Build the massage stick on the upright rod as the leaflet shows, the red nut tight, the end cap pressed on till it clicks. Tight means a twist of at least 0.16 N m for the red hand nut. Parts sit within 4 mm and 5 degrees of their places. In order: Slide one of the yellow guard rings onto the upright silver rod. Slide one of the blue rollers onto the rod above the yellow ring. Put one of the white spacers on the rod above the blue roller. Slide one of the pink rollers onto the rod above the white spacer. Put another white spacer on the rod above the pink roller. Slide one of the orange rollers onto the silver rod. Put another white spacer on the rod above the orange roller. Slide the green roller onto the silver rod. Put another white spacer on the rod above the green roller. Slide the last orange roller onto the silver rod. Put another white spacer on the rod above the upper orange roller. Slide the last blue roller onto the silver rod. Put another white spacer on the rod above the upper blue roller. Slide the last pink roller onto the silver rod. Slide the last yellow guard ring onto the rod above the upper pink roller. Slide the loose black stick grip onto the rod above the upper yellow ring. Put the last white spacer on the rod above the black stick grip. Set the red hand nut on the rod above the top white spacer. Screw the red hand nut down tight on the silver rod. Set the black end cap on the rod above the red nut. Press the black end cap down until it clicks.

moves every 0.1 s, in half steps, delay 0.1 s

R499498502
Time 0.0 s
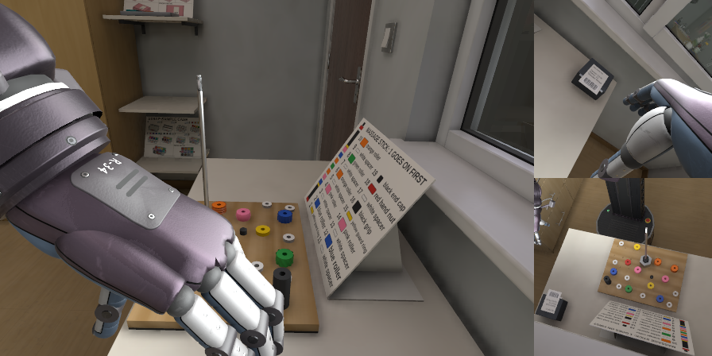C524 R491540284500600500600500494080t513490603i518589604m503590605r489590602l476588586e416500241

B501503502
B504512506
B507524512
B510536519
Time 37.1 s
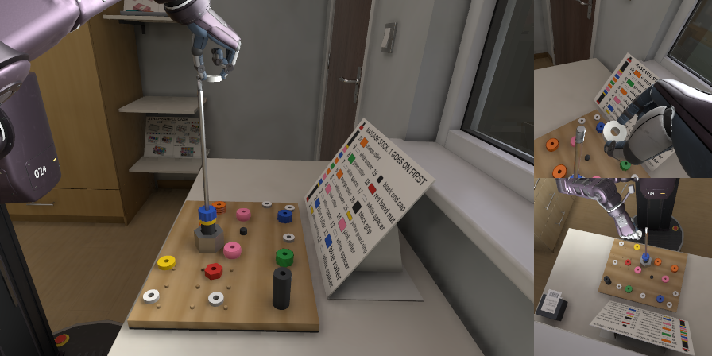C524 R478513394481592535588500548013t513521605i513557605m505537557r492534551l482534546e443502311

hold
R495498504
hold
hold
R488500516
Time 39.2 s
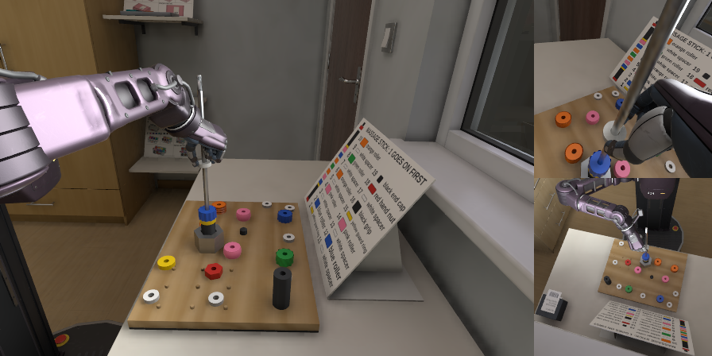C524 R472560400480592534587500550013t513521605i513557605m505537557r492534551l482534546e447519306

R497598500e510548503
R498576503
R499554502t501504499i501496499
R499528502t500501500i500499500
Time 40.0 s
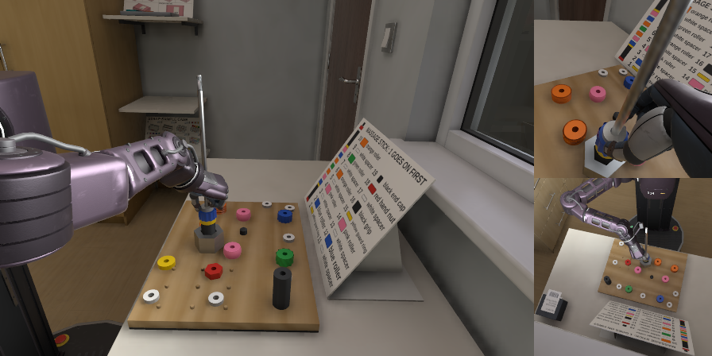C524 R472583400481592534587500550015t513520605i513559605m505537557r492534551l482534546e450531307

Ri500504500m500500504r500499502
Rt500498500m500500504r500499504
R502496494m500500503r500500502l500500501
R510490483m500500502r500500502l500499503
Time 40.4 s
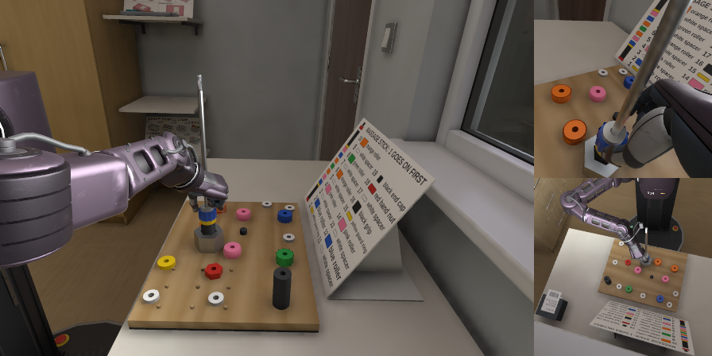C524 R472583400481592534587500550023t513515605i513564605m505537560r492534553l482534547e449531307

R521488466t500493500i500507500
R535492451500498500500
R547510450500494500500
R559536458500490500500
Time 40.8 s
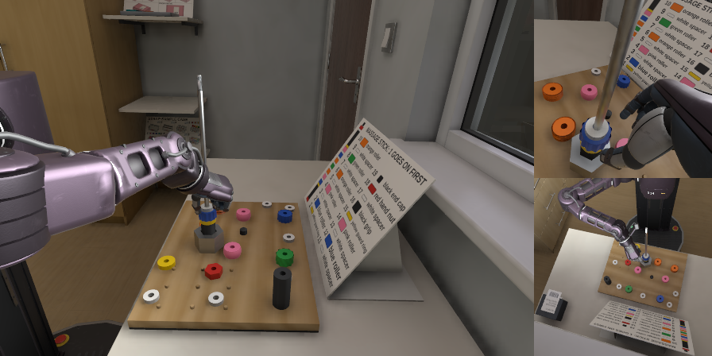C524 R476582394481592534587500550030t513510605i513569605m505537562r492534555l482533550e446530303

R558558477500488500500
R548572495498490499500e521524522
R529566508498494499500e523522526
R511552512e518516520
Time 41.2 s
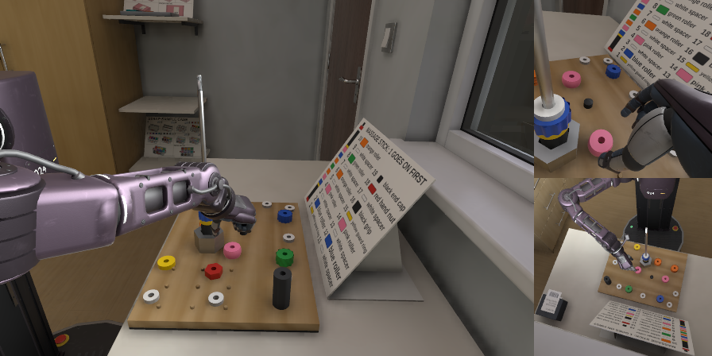C524 R487591388478592533583500556033t513508605i513571605m505537562r492534555l482533550e447533304

R500532510e509512511
R499514504500500500500e504506505
Re500502500
hold
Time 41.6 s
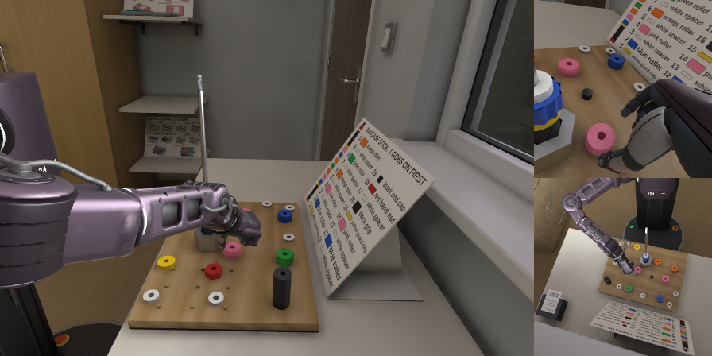C524 R488599390477592532582500557033t513508605i513571605m505537562r492534555l482533550e449536307

hold
R493516510t500499500i500499500
R488532516t500504500i500495500l501500499
R486540520t500502500i500498500l501500500
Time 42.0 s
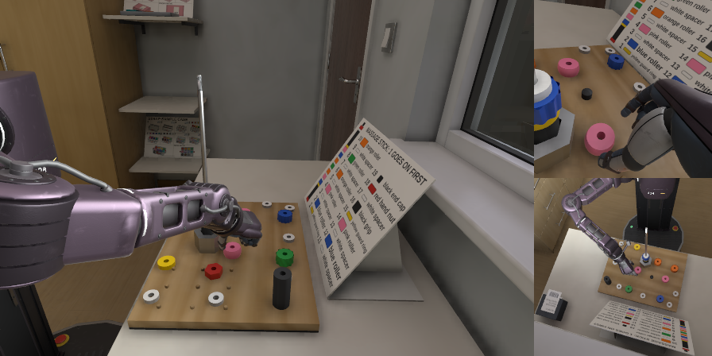C524 R488600390477592532582500557033t513508605i513571605m505537562r492534555l482533550e449536307

R490534515t500504500i500496500
R493522510t500503500i500496500
R495512507t500503500i500495500
Rt500504500i500495500
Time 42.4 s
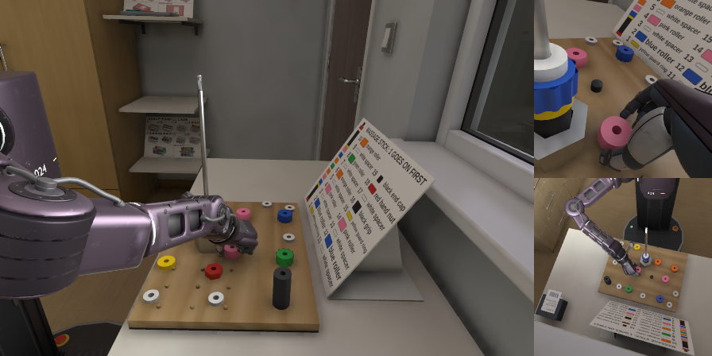C524 R486607393477592532582500557028t513511605i513566605m505537562r492534555l483533550e451541309

Rt500504500i500495500
Rt500504500i500495500
Rt500502499i500498499
Rt500506499i500494499m500500499r499500499l500500499
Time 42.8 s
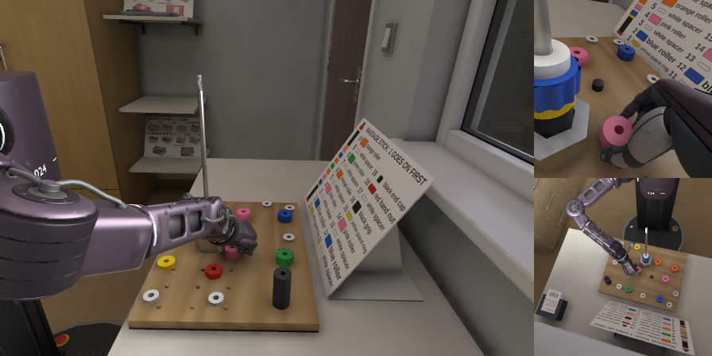C524 R486607393477592532582500557023t513513605i513562606m505537562r492534555l483533550e451541309

R500488500t500511498i501490498m500500497r500500498l500500498
R500470500t501512498i502488498
R507444497t501513498i502487498m500500497r500500497l501500498
R516416492500502500500m500500497l501500498
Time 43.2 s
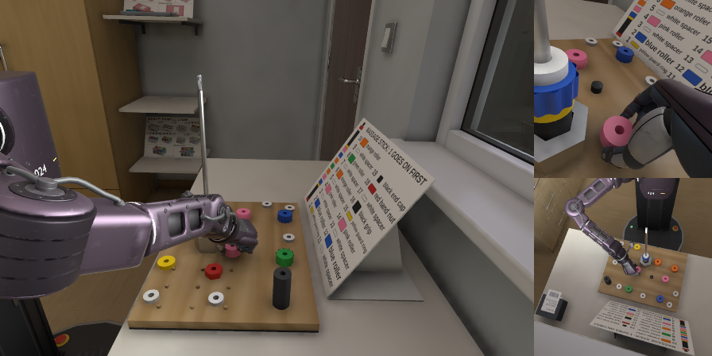C524 R486605393477592532582500557022t513514604i513561605m505537560r492533554l482533548e451540309

R524394487500504500500r500500498
R526382487t501513498i501488497m500500497r500500498l500500498e486440485
R519378491500504500500e489444492
R511378495m500500498r500500498l500500498e487446494
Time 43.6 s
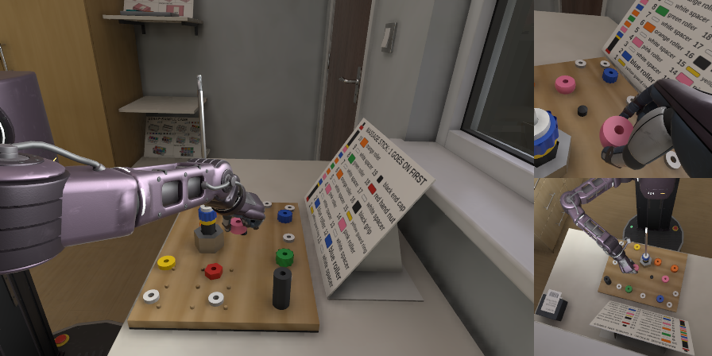C524 R491586391478592533583500555021t513514605i513561606m505537557r492533551l483533546e449531306

R497378500500504500500m500500498r500500498
R487376505498504499500
R478378511
R476378513498502499500m500501498r499501499l500501499e488446506
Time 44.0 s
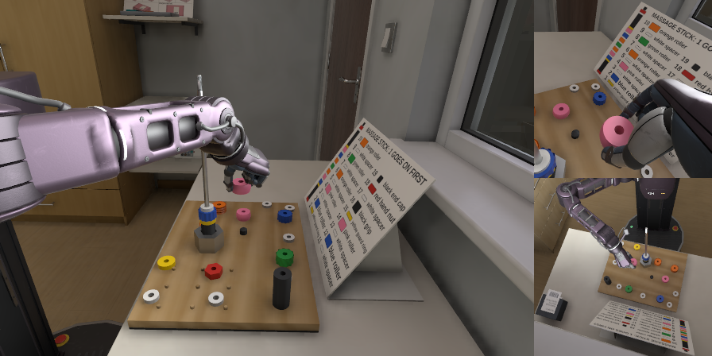C524 R491563390479592533585500553021t513514605i513560605m505537554r492533549l482533545e446521305

R479376512500502500500e487444508
R481376509500502500500e488444514
R480376511500502500500
R478378511500502500500
